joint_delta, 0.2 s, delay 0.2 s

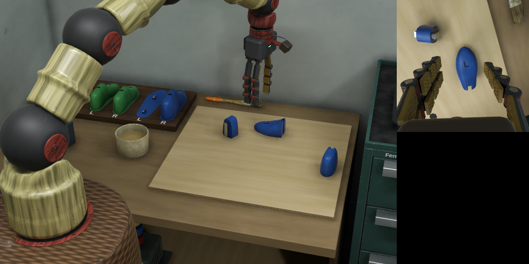R joints 22 50 15 54 0 61 -93, 753 -295 913, 0 1 -100, 94 -34 0, 68. Torso joints 228. Base. Camera -886 -600 1822, 81 24 -53, 27 -96 -2

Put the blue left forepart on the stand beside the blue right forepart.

R540546491462496498350500 B500500500
